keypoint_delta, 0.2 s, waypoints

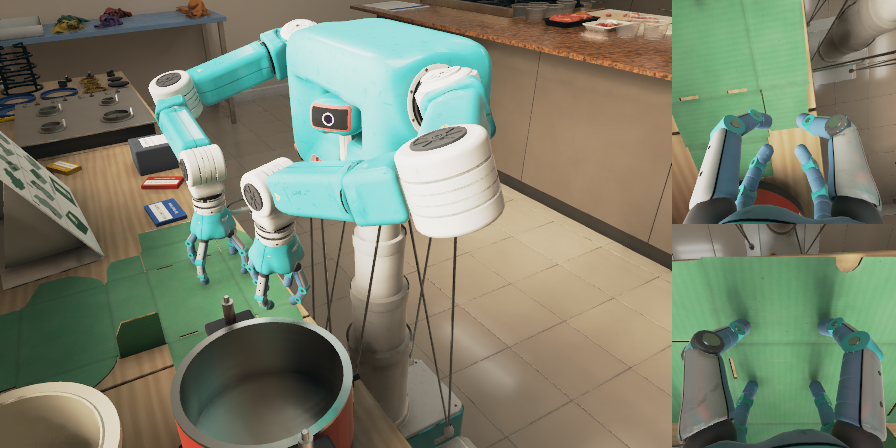R -256 590 882, -1 100 -1, -33 -1 -94, 95, tips 0 -54 123, 54 0 123, 0 54 123, -54 0 123. L -115 530 703, -7 98 17, 47 -12 88, 40, tips 0 27 123, 26 0 123, 0 -26 123, -27 0 123. Base. Camera 607, -2 50 87, 100 4 0

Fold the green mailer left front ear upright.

R500514500500500495503500504i500500500m500500500r500500500 L513531488512501493510500505t500500500i500500500m500500501r501500500 B500500500
